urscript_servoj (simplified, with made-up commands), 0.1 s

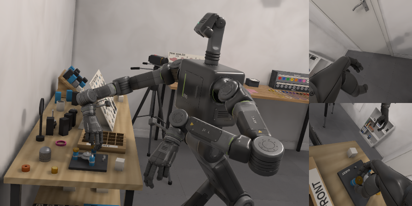R joints 59 38 -67 85 97 -70 -62, 454 -119 66, 0 0 -100, -15 99 0, 29, tips 15 25 124, 24 69 125, 6 69 125, -10 39 64, -22 39 57. L joints 33 69 -46 137 32 -98 92, 358 322 133, 0 0 -100, -81 -59 0, 45, tips 15 -17 124, 24 -77 126, 7 -76 126, -10 -40 66, -22 -39 60. Torso joints 331. Base. Camera 832 1214 690, -42 -87 -27, -91 40 14
right: servoj([1.0224, 0.6598, -1.1731, 1.4835, 1.6924, -1.2192, -1.0876])
right: rq_move(178)
right: set_thumb([0.015, 0.025, 0.124])
right: set_index([0.024, 0.069, 0.125])
right: set_middle([0.006, 0.069, 0.125])
right: set_ring([-0.010, 0.039, 0.064])
right: set_little([-0.022, 0.039, 0.057])
left: servoj([0.5816, 1.2034, -0.8026, 2.3964, 0.5637, -1.7069, 1.5997])
left: rq_move(136)
left: set_thumb([0.015, -0.017, 0.124])
left: set_index([0.024, -0.077, 0.126])
left: set_middle([0.007, -0.076, 0.126])
left: set_ring([-0.010, -0.040, 0.066])
left: set_little([-0.022, -0.039, 0.060])
set_torso([0.331])
set_base([0.000, 0.000, 0.0000])

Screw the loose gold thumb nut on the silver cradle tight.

right: servoj([1.0924, 0.5220, -1.1995, 1.2681, 1.7767, -1.4995, -1.5256])
right: set_index([0.024, 0.068, 0.125])
right: set_ring([-0.010, 0.040, 0.065])
right: set_little([-0.021, 0.039, 0.058])
left: servoj([0.5814, 1.2039, -0.8024, 2.3963, 0.5643, -1.7059, 1.5997])
left: rq_move(135)
left: set_index([0.024, -0.076, 0.125])
left: set_middle([0.007, -0.076, 0.125])
left: set_ring([-0.010, -0.041, 0.066])
left: set_little([-0.021, -0.039, 0.060])
set_base([0.000, 0.000, 0.0002])
